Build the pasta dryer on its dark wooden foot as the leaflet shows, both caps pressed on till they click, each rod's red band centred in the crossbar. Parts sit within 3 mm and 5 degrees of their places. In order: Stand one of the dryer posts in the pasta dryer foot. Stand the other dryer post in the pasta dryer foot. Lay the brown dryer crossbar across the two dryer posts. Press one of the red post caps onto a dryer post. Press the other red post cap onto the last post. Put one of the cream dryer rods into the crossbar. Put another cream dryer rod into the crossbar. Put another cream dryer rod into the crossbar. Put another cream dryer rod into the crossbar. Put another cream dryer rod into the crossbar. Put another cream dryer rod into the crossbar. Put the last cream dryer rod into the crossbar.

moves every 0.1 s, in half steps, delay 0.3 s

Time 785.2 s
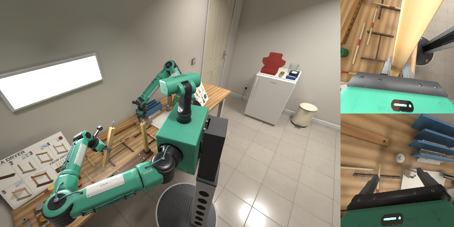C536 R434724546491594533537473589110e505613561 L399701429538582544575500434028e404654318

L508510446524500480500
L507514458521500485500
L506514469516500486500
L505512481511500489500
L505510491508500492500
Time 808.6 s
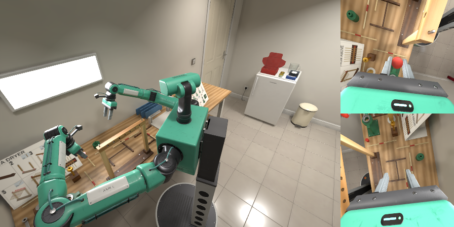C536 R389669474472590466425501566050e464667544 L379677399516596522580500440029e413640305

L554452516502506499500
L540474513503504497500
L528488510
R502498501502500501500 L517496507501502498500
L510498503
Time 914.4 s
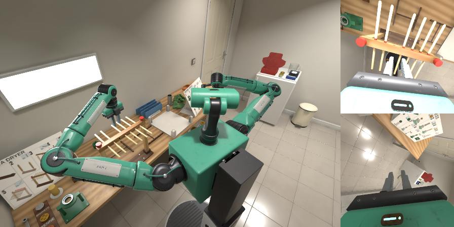C536 R592649521527576559482444581022e666628483 L424649432500600500557500582022e397625347

B505434524
B505432525
B505431525
B505428526
B505427527
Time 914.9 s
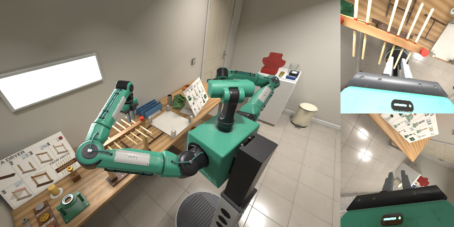C536 R604649545522576561475444579022e681628513 L444649443500600500550500587022e424625355

B506425528
B506425528
B506422528
B506422528
B506421529
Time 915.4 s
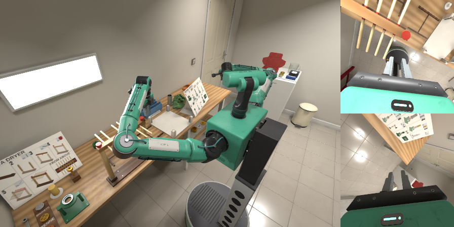C536 R616649574516576562468444576022e695628549 L467649457500600500541500591022e454625367

B506421529
B506420529
B506421529
B506422529
B506424528
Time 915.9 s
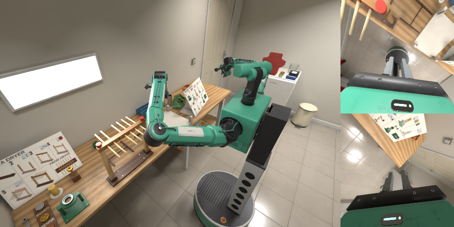C536 R626649607510576564460444573022e707628590 L489649474500600500531500595022e486625384

B506424528
B506424528
B505425527
B505428526
B505428526
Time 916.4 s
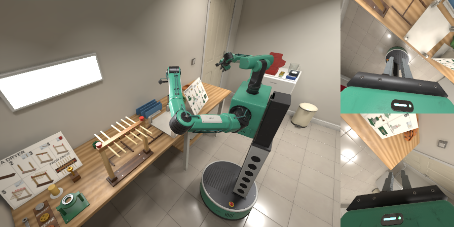C536 R631649640503576564452444568022e714628631 L510649493500600500521500598022e516625403

B505432525
B505433524
B505436524
B505437523
B504441522
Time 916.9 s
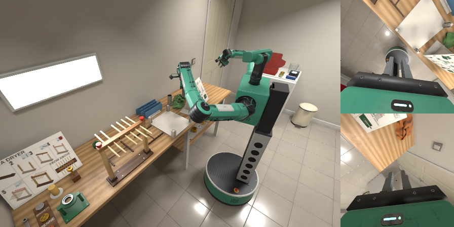C536 R634649671497577564446444563022e717628671 L527649514500600500512500599022e542625424

B504443521
B503448519
B503450518
B503453517
B503458516
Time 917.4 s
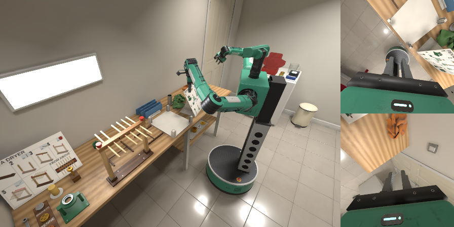C536 R634649697492577564441444559022e716628704 L539649531500600500504500600022e562625444

B503460514
B502465513
B502468512
B501472510
B501476508
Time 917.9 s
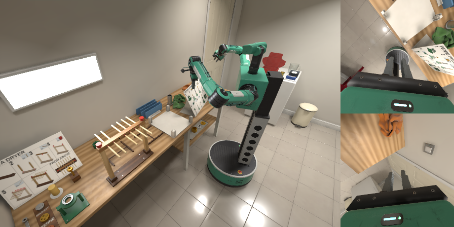C536 R632649717488577563438444555022e714628732 L548649546500600500498500600022e578625462

B501482507
B501485506
B501489504
B501493502
hold
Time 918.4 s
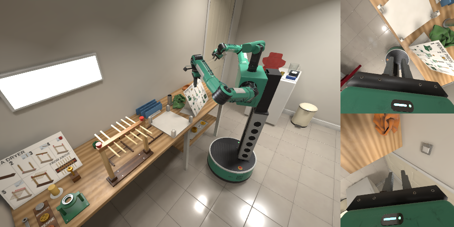C536 R631649725486577563436444553022e713628742 L552649553500600500495500600022e583625469

hold
hold
hold
hold
hold
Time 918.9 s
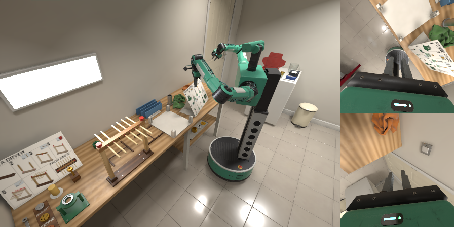C536 R631649727486576563436444553022e712628745 L552649554500600500495500600022e585625471

R489504493494498500500
R473512484487498503500e477496502
R453522473478496504500e461502506
R435530464470494504500e452502508
R424534459465492505500e451496505
R421536456463490507500e454490500
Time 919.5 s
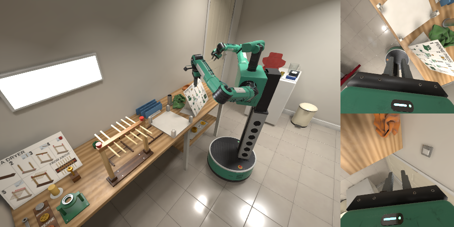C536 R628650726484579559436446555022e710628745 L552649554500600500495500600022e585625471

R421536456462490509500
R421536454461492508500
R417536453461492508500
R419534455461492508500
R419532455461490508500
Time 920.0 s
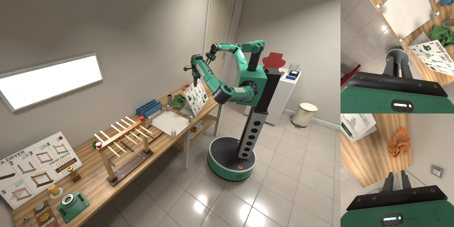C536 R609659716478592532434461564022e699626746 L552650554500600500495500600022e585625471

R419532453461490508500e452498495
R421530454462492509500
R419530453462492509500
R419536455461492508500
R419542455462492509500
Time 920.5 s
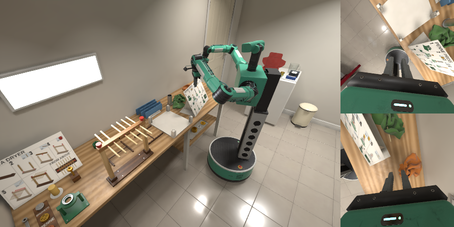C536 R585669703471595494430483570022e684626745 L552649554500600500495500600022e585625471

R424550459467494508500e438524494
R434560461473494507500e438526492
R447566467482496506500e444528491
R458572472487498503500e447530490
R467574477493498502500
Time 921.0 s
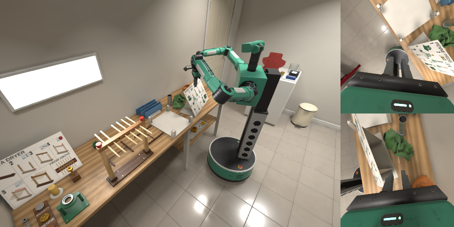C536 R566679693468588464427500568022e671630744 L552649554500600500495500600022e585625471

R472576480
R476576483499500502500
R477574484e461530490
R481574485e462526488
R483572485e460524485
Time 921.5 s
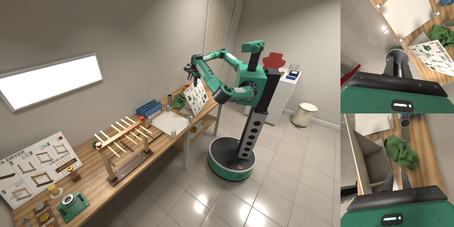C536 R554698686467583455425506566022e659638742 L552649554500600500494500600022e585625471

R485570488
R489566487
R492562490
R496560491
R498556493e480526490
